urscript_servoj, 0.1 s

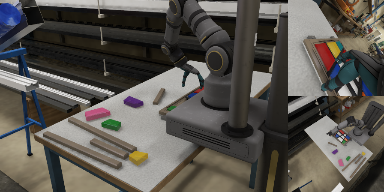R joints 13 45 -21 98 -15 63 137, 334 -263 61, 1 0 -100, -93 -36 -1, 73, tips 13 -3 105, 18 82 106, 4 82 106. Torso joints 580. Base. Camera -332 886 575, 59 -70 -39, -77 -63 -4
servoj([0.2253, 0.7891, -0.3708, 1.7123, -0.2637, 1.1004, 2.3962])
rq_move(26)
set_thumb([0.013, -0.003, 0.105])
set_index([0.018, 0.082, 0.106])
set_middle([0.004, 0.082, 0.106])
set_torso([0.580])
set_base([0.000, 0.000, 0.0000])

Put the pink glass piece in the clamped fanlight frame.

servoj([0.0090, 0.7066, -0.3242, 1.8522, -0.4148, 0.9823, 2.3748])
rq_move(19)
set_thumb([0.012, -0.004, 0.105])
set_index([0.018, 0.083, 0.106])
set_middle([0.004, 0.083, 0.106])
set_base([0.000, 0.000, -0.0001])
